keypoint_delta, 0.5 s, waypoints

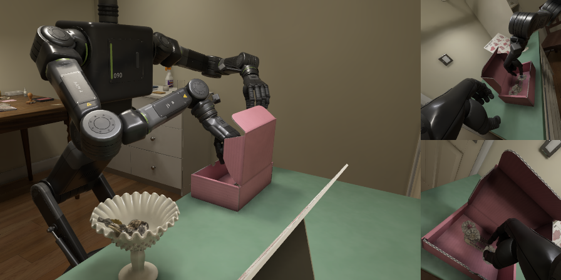R 61 340 914, 3 100 -2, 86 -4 -50, 6, tips 15 32 124, 15 62 126, 6 44 74, -10 40 66, -22 39 60. L 151 228 1124, 4 95 -30, -13 31 94, 40, tips 15 -19 124, 21 -75 125, 4 -74 125, -12 -75 122, -28 -77 109. Base. Camera 1209, 1 29 96, 100 -3 0

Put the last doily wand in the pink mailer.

R426403364482493446494492452t500499501i500499499m500499499r500500500l500500500 L500500500499501504501498496t500501500i500501500m500500500r500500500l500500500 B500500500
